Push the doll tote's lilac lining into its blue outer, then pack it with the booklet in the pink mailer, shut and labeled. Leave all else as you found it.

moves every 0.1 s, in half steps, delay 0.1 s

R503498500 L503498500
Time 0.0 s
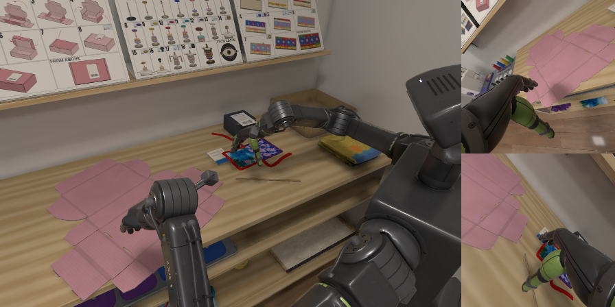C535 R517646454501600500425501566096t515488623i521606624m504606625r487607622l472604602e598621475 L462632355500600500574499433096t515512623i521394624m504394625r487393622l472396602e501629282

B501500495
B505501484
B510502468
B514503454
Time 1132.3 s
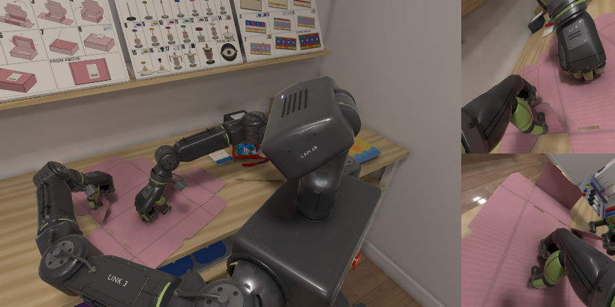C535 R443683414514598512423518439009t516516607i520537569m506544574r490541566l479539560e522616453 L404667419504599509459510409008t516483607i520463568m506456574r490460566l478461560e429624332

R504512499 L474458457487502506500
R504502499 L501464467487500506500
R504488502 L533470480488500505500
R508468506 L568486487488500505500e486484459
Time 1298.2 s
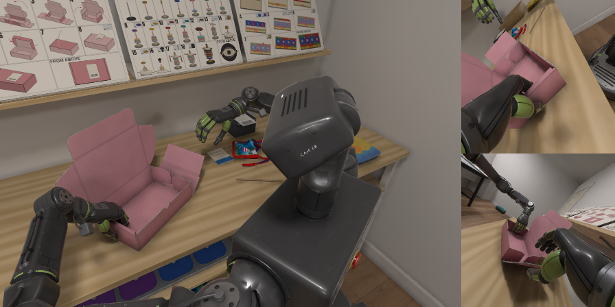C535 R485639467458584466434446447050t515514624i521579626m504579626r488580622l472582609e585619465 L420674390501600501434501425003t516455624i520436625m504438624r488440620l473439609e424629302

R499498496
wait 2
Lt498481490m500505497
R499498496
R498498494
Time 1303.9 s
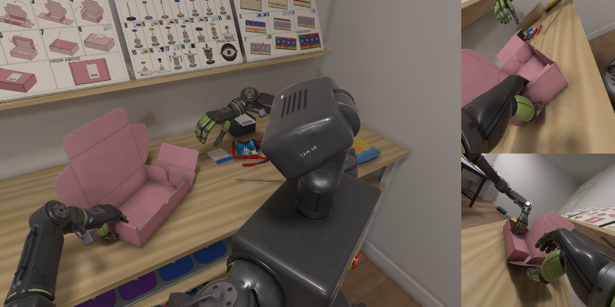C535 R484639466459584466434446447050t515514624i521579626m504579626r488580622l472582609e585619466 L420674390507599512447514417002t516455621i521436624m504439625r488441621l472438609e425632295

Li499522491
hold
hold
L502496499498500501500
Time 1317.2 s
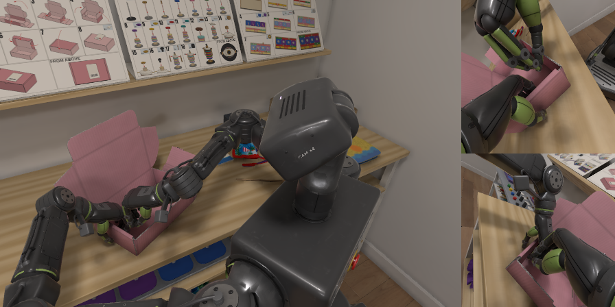C535 R438656388474597505405474518000t514540623i521550625m504549625r488551622l472553610e514611447 L421674390500600501431501428026t515474624i521432625m504432625r488432621l472430609e424629303

R521482534
R518488527i500498500e527486519
R513492515t501503500 Li500502500
R506494508t501504500i499497499
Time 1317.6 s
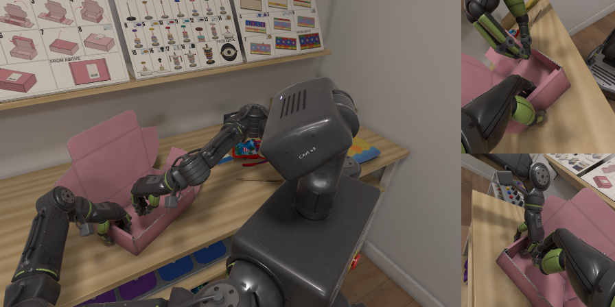C535 R442653395474597505405474518000t514540623i522551625m504549625r488551622l472553610e521608452 L421674390500600501431501428026t515474624i521432625m504432625r488432621l472430609e424629303

hold
hold
hold
R500498497 Lt500495500m500505500r500505500l500505500
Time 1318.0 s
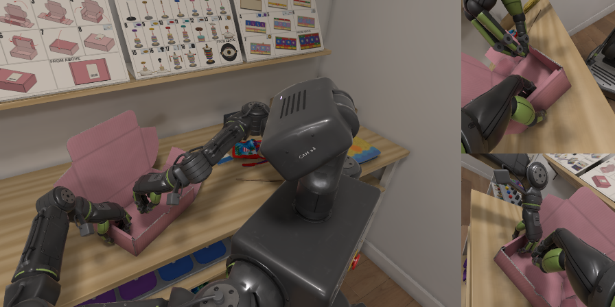C535 R442652396474597505405474518000t514541624i521551625m504549625r488551622l472553610e522608453 L421674390500600501431501428026t515474624i521433626m504432625r488432621l472430609e424629303

R500498494 L503498500500496500500
R499500493 L503498500500492500500t500501500m500505500r500505500l500506500
R497500490 L503500500500490500500t500501500m500505500r500505500l500506500
R495498488 L503500500500490500500t501495499i500503500m501500500l500503500
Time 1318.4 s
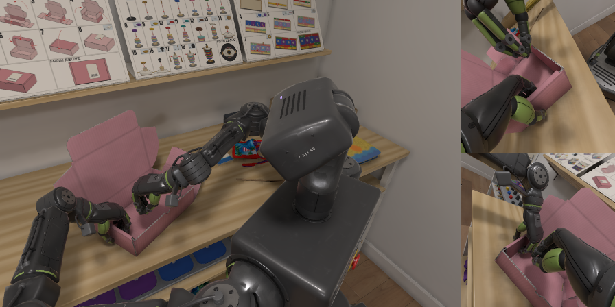C535 R442652395474597505405474518000t514541624i521551625m504550625r488551622l472553610e521608452 L421674390501600500434501425023t515473625i521433626m504437625r488437622l472436609e424629303

R497498487 L502500499500488500500t501489498i500505499m501500499
R497498487 L502500499500488500500t502485496i500506498m500501499
R495498488 L506498500500488500500t501489497
R495498488 L504498502500488500500i500505499m500503499r500503499l500501500
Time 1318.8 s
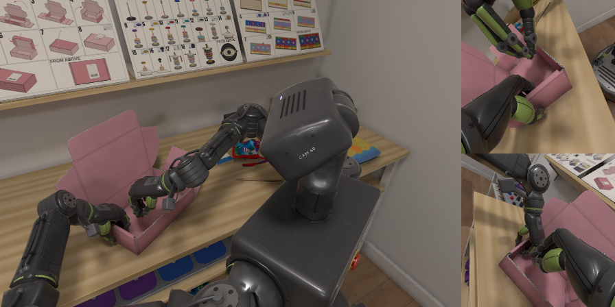C535 R440652392474597505405474518000t514541624i521551625m504550625r488551622l472553610e518608450 L421675389501600500441501419013t515465623i521437625m504438625r488440622l472438609e424630300

R495498488 L503498500501488502500i500505499r500501500
R497498490 L503498500501488502500t501496499r500502499
R498498491 L503498500500488500500t501495499l500501500
R500498494 L503498500500488500500m500502500
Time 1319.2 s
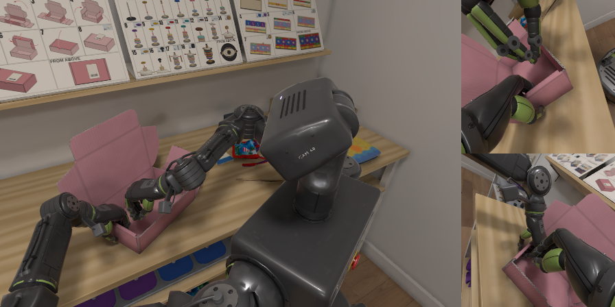C535 R439652389474597505405474518000t514541624i521551625m504550625r488551622l472553610e516608448 L422675390500600501448501414009t515464623i521440624m504440624r488441621l473439609e424630298

L503498500500490500500l500501500
L503498500498492501500l500501500e499492496
R503498500t501503499i500498499 Lm500502499e499492498
L501498502500498500500t502495499i500502500l500501500
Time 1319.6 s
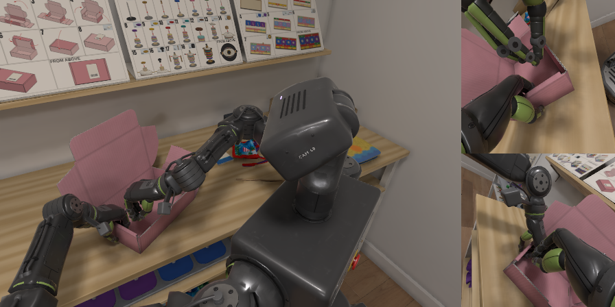C535 R439652389474597505405474518000t514541624i521551625m504550625r488551622l472553610e515608448 L422675390500600500454500411007t515463623i521441624m504441624r488441621l473440610e424629297

hold
Ri500497499 L503498500l500502499
Rt501503499 Lm500502500
Lr500502499
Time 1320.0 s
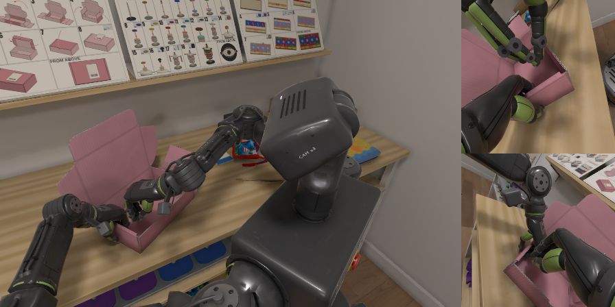C535 R439652389474597505405474518000t514541624i521551625m504550625r488551622l472553610e515608448 L422675390500600500455500411006t515463623i521442624m504441624r488441621l472441609e424629297

Ri499497499 Lt501494499l501500500
L503498500i500502499m500503499
L504498499
Li499503499l499500500
L503498500m500503499
hold
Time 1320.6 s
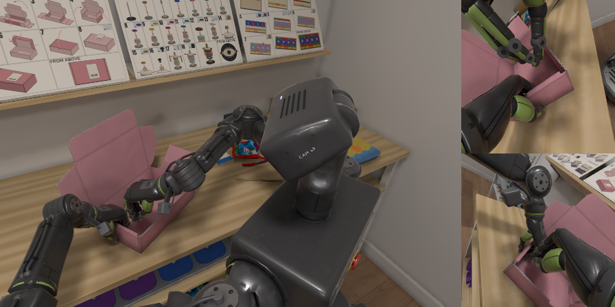C535 R439652389474597505405474518000t514541624i521551625m504550625r488551622l472553610e515608448 L422675390500600500455500411006t515463623i520442624m504442625r488441621l472441609e424629296

Lt502494498m500504499
R502500499
R500502494499498498500
R499504490 Li500502500
R497506487500498497500 Lm500504498
R497510487499496496500 Lt501493498
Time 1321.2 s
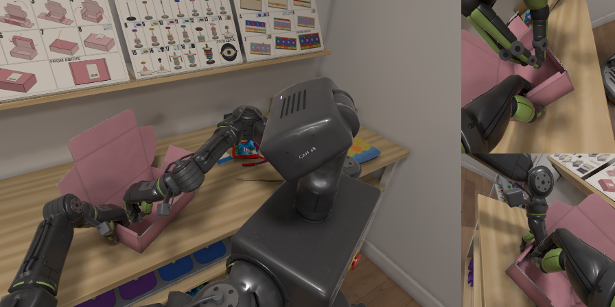C535 R438653387475597504405475517000t514541624i521551625m504550625r488551622l472553610e514609447 L422675390500600500455500411006t515463623i520442624m504442625r488441621l472441609e424629296

R499512490
R500512494
R500510497500500500500
R502508499
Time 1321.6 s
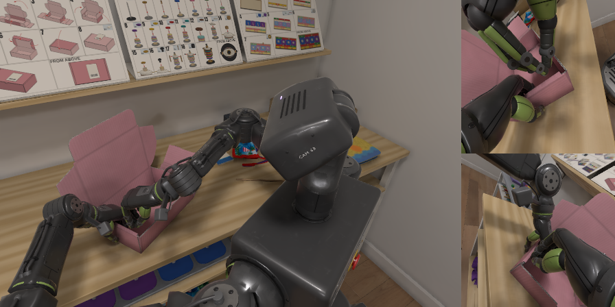C535 R438656385477597503404477516000t514541624i521551625m504550625r488551622l472553610e513610446 L422675390500600500455500411006t515463623i520442625m504442625r488441621l472441609e424629296

R503506500
hold
hold
Lm501505497r500501500
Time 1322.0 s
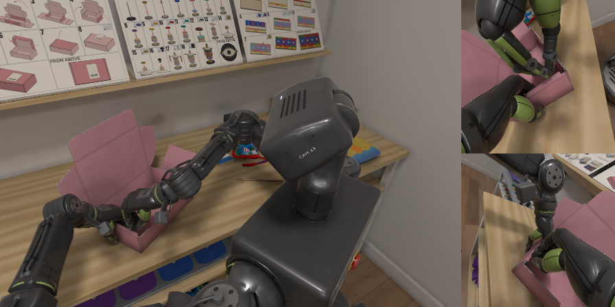C535 R438658385477597503404477516000t514541624i521551625m504550625r488551622l472553610e513611446 L422675390500600500455500411005t515463623i520442625m504442624r488441621l472441609e424629296

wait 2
R502498499
R503500497
R505504496
R505506496
R506510498
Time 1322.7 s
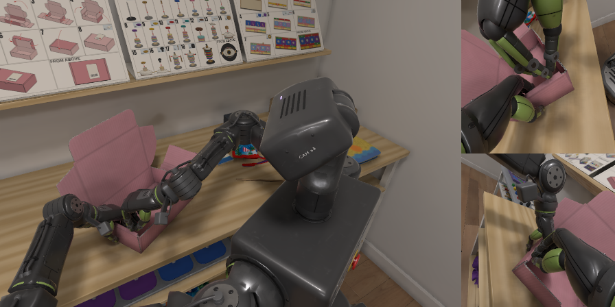C535 R438658385477597503404477516000t514541624i521551625m504550625r488551622l472553610e512612445 L422675390500600500455500411005t515463623i520442625m504442624r488441621l472441609e424629296

R506514498i500498499
R507520496e497504497
R507524496
R507526496i500496499
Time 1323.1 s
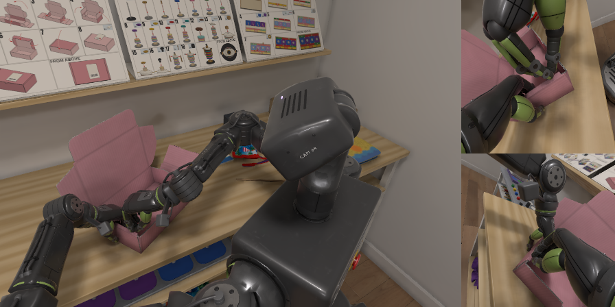C535 R438659384475597504404475516000t514541624i521552625m504550625r488551622l472553610e512612445 L422675390500600500455500411006t514463623i520442625m504442624r487441621l472441609e424629296

Ri500496499
R507528499
hold
hold
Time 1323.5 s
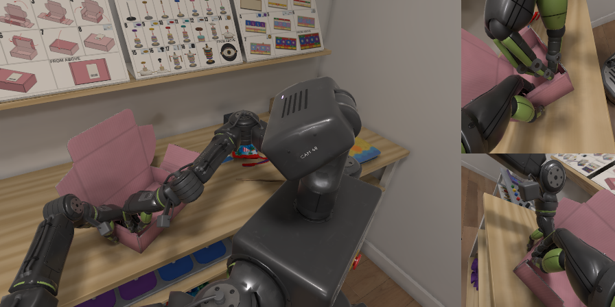C535 R438659384475597503405474516000t514541624i521551626m504550625r488551622l472553610e513612446 L422675390500600500455500411006t514463623i520442625m504442624r487441621l472441609e424629297

hold
Lt502488496i500505498m500506497r500503499l500501500
Lt503485495i500506498m500507497
hold
hold
Ll500501500
Lr501503499
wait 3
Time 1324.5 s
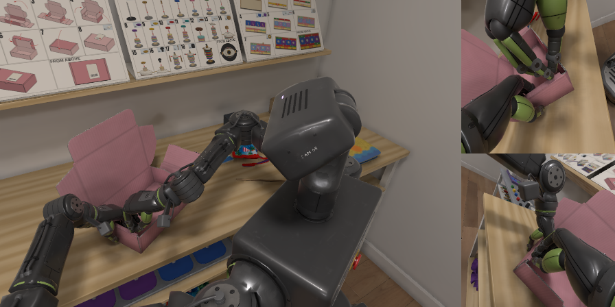C535 R438659384474597503405474516000t514541624i521551626m504550625r488551622l472553610e513612446 L422675390500600500454500411003t515462623i520444624m505443624r487443621l472442609e424629297

Lt504475489i500511496m501510495r500504499l501502500
Lt506464481i499517493m501513493r500505498
Lt506464480i499517492r500506498l501503499
Lt506463480i499517492m500514493r501506498l500503499
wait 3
R506526498
hold
hold
Lt505469485i499513495m501512494r500505498
Lt504476490i500509497m501510495r500504499
Lt503484495i500504499m501508496r500503499l501501500
Lt503488496i500502499m501507496
Lt502490497i500501499m500505497l500501500
Lt502492497m500504498r500502499
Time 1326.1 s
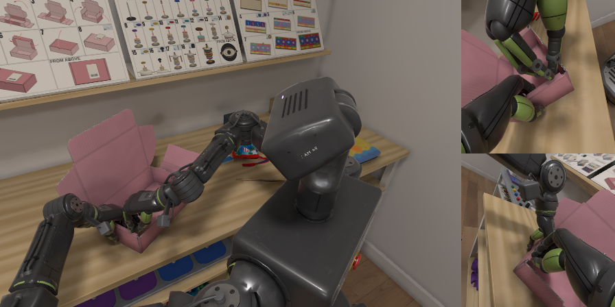C535 R438659384475597503405474516000t514541624i521551626m504550625r488551622l472553610e513612446 L422675390500600500454500411005t515464624i521443625m504443624r487443621l472443609e424629297

Lt502493498i500501500m500503499
Lt501494498i500500501
Lm500502499
Lt501495499r501501500
Li500500499m500502499
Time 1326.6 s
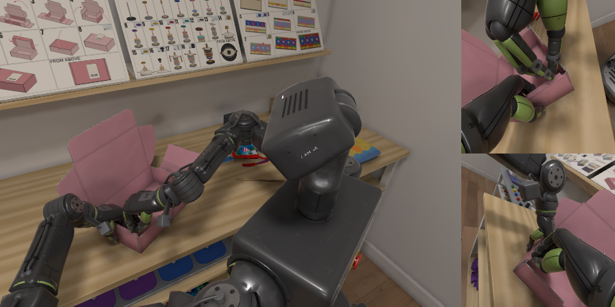C535 R438659384475597503405474516000t514541624i521551626m504550625r488551622l472553610e513612446 L422675390500600500454500411006t514464624i521443625m504443625r487443621l472443609e424629297

hold
Lr500502499
Li500501500
hold
hold
Lt501495499
hold
L500500500
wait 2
R506528498
hold
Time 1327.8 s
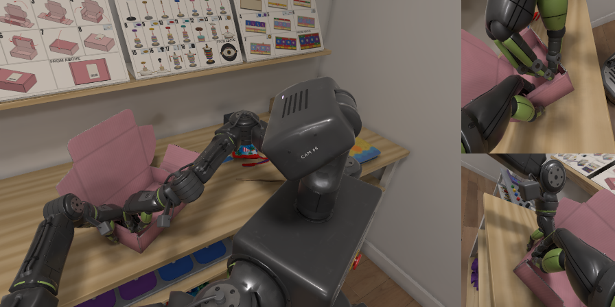C535 R438659384475597503405474516000t514541624i521551626m504550625r488551622l472553610e513612446 L422675390500600500454500411006t514464624i521443625m504443625r488443621l472443610e424629297

R507532496
R507534496
R509536498
Lr500501500
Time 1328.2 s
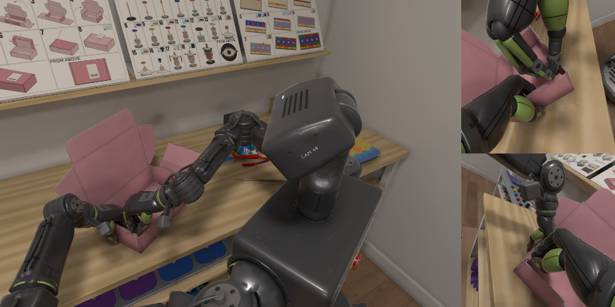C535 R438659384474596503405474516000t514541624i521552626m504550625r488551622l472553610e513613446 L422675390500600500455500411006t514464624i521443625m504443625r488443621l472443609e424629297

R507536499
hold
Lr500502499
hold
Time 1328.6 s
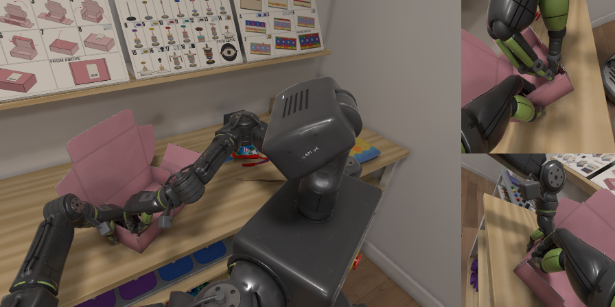C535 R438659384474596503405473516000t515541624i521552626m504550625r488551622l472553610e513613446 L422675390500600500455500411006t514464624i521443625m504443625r488443622l472443610e424629297

hold
hold
hold
hold
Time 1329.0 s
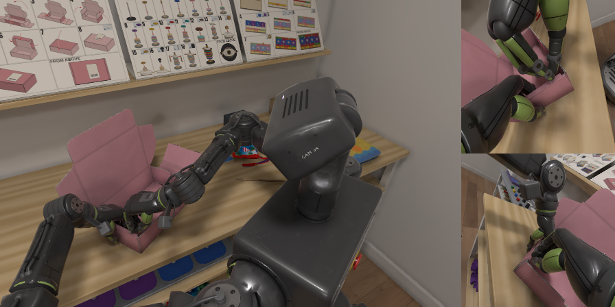C535 R438659384474596503405473516000t515541624i521552626m504550625r488551622l472553610e513613446 L422675390500600500455500411006t514464624i521443625m504443625r487443622l472443610e424629297

hold
hold
hold
hold
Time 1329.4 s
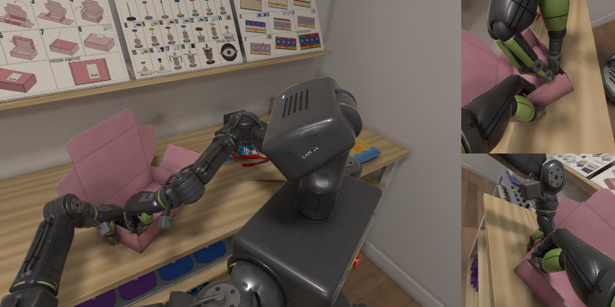C535 R438659384474596503405473516000t515541624i521552626m504550625r488551622l472553610e513613446 L422675390500600500455500411007t514464625i521443625m504443625r487443622l472443610e424629297

hold
R507536499
R509538498
hold
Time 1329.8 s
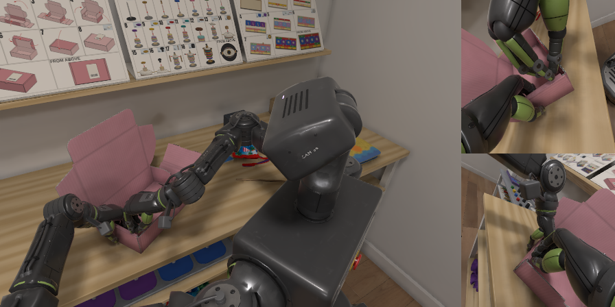C535 R438659384474596503405473516000t515541624i521552626m504550625r488551622l472553610e513613446 L422675390500600500455500411007t514464625i521443625m504443625r487443622l472443610e424629297

R509538498
R509540498 Lt502495498
Lr500501500
hold
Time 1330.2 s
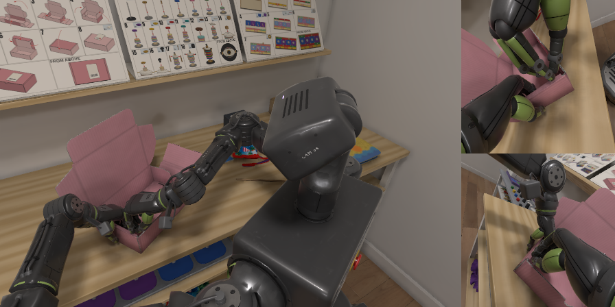C535 R438659384473596503405473516000t515541624i521553626m504550625r488551622l472553610e513613446 L422675390500600500455500411007t514465624i521443625m504443625r487443622l472443609e424629297

hold
Lr501502499
Lt501495499
hold
Lr500501500
Lt502491498i500503499m500503499
Lt503478491i499509496m500506497r500503499l501502499
Lt506465482i499517492m501510495r500506498l501503499
Lt507460477i499519491m501512494r501507497
hold
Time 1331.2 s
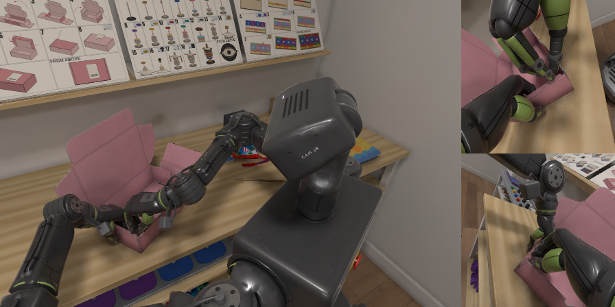C535 R439659384473596503405473516000t515542624i521553626m504550625r488551622l472553610e513613446 L422675389500600500454500411003t515463624i521444624m504444624r488443622l472444609e424629297

hold
hold
Lm501512494
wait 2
Lt505467483i500515493m500510495r500505498
Lt504475489i500511496m500508496r500503499
Lt502483494i499506498m500506498l500502500
Lt502486496i499504499m500505498l500501500
Lt502489497i499503499m500504498
Lt502491497i500502499r500502499l500502499
Lt501492497i500501499m500503498
Lt501493498i500501500m500503499l500501500
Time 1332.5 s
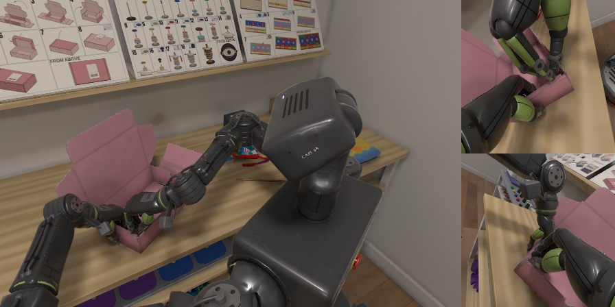C535 R439659384473596503405473516000t515542624i521553626m504550625r488551622l472553610e513613446 L422675390500600500454500411006t515465624i521444625m504444625r488444622l472444609e424629297

Lt501493498m500502499
Lt501494498i500501500
hold
R507536499 Li500500499
R507530499 Lt501494499r500501500
R506522500
R504514499 Li500500501
R504502499 Lm500502500r500502499
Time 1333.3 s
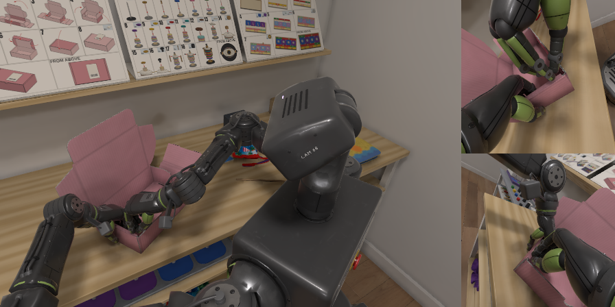C535 R439659384475597503405474516000t515542624i521554626m504550625r488551622l472553610e513613446 L422675390500600500454500411006t515465625i521443624m504444624r488443622l472444610e424629297

R503492500500498494500 Li500501500
R506482508502494499500
R510472521500488503500 Lt500495498
R519468539500480506500e553478541
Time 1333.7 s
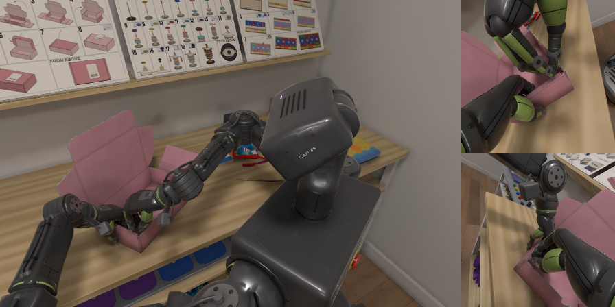C535 R439658385477597503404477514000t515541624i521551626m504550625r488551622l472553610e514611446 L422675390500600500455500411006t515465625i521443625m504443625r487444622l472444610e424629297

R525466552501474507500e573478553
R528468555501472507500 L503498500t500495499
R527470553499472508500
R522478542500478506500
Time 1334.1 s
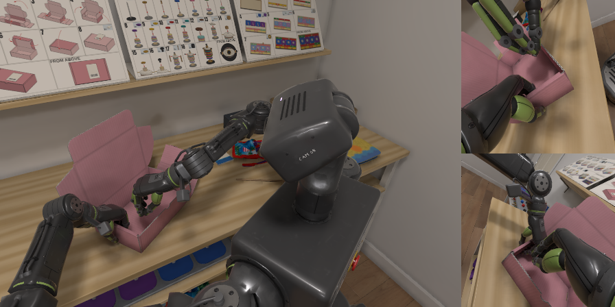C535 R444650396471596498404471494000t515541624i521551626m504550625r488551622l472553610e533607459 L422675390500600500455500411006t515465624i521443625m504444625r487444621l472444610e424629296

R513484528501486504500
R506492513500492503500
hold
hold
